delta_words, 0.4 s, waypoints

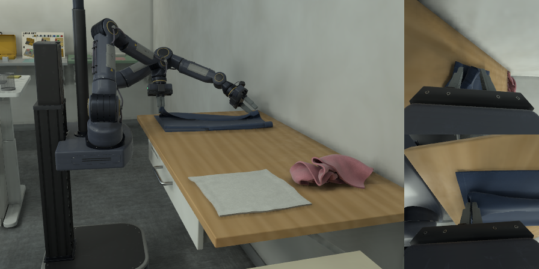R -176 439 1880, 11 91 -40, 96 0 27, 3. L 255 435 1926, 71 54 -45, 19 -77 -61, 40. Base. Camera 1354, 1 28 96, 100 -3 0

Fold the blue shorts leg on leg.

R right 0 tipaway 0 open 1 L left 14 away 34 tipaway 2 B500500500
